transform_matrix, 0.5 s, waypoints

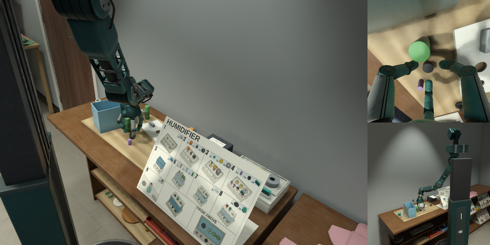R 242 383 45, 0 0 -100, 84 -54 0, 51, tips 0 -34 153, 30 17 153, -29 17 152. Base. Camera 45 -673 752, 34 78 -52, 93 -37 5
matrix: 0.544 0.839 0.001 0.242 0.839 -0.544 -0.001 0.383 0.000 0.002 -1.000 0.045; gripper: 0.051; thumb: 0.000 -0.034 0.153; index: 0.030 0.017 0.153; middle: -0.029 0.017 0.152
base: 0.000 0.000 0.000

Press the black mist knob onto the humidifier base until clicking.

matrix: 0.545 0.838 0.000 0.240 0.838 -0.545 -0.004 0.381 -0.003 0.002 -1.000 0.027; gripper: 0.034; thumb: 0.000 -0.024 0.153; index: 0.021 0.012 0.153; middle: -0.022 0.013 0.152
base: 0.000 0.000 -0.001
